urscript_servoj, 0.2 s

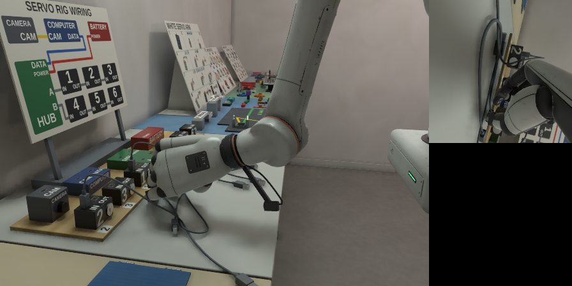R joints -23 41 126 50 -64 -61, 666 92 25, 59 -63 -50, 73 68 0, 2, tips 30 45 177, 30 85 178, 8 53 98, -14 52 85, -30 52 80. Torso joints 584. Base. Camera 396 795 344, 21 -94 -28, -98 -22 1
servoj([-0.4028, 0.7094, 2.1939, 0.8789, -1.1152, -1.0715])
rq_move(251)
set_thumb([0.030, 0.045, 0.177])
set_index([0.030, 0.085, 0.178])
set_middle([0.008, 0.053, 0.098])
set_ring([-0.014, 0.052, 0.085])
set_little([-0.030, 0.052, 0.080])
set_torso([0.584])
set_base([0.000, 0.000, 0.0000])

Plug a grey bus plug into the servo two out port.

servoj([-0.3939, 0.7105, 2.1909, 0.8687, -1.1118, -1.0716])
set_thumb([0.029, 0.045, 0.177])
set_index([0.030, 0.084, 0.178])
set_ring([-0.014, 0.051, 0.086])
set_little([-0.029, 0.052, 0.079])
set_base([0.000, 0.000, 0.0005])
